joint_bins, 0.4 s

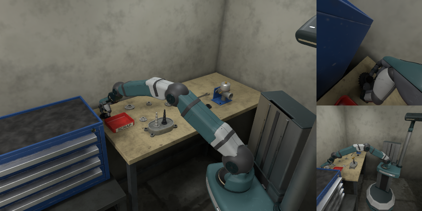R joints 49 52 58 31 13, 574 -563 8, 13 5 -99, 51 -86 3, 13, tips 17 26 107, 17 66 108, 6 44 67. Torso joints 485. Base. Camera 484 622 759, -16 -85 -51, -98 18 1

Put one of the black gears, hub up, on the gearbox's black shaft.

131 99 149 136 129 0 128 130 128 129 127 128 128 129 126 128 128 128 128
